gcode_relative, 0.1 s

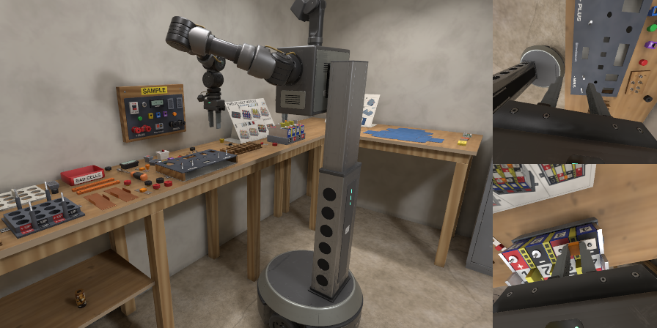R 528 -544 981, 0 0 -100, -3 -100 0, 19. L 401 281 1072, 0 0 -100, 98 -18 0, 46. Base. Camera -596 1266 1321, 60 -74 -30, -77 -63 0

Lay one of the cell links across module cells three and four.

T1 G91 G1 X-0.3 Y-0.6 Z-3.1 A0.0 B0.0 C0.0 S1.3
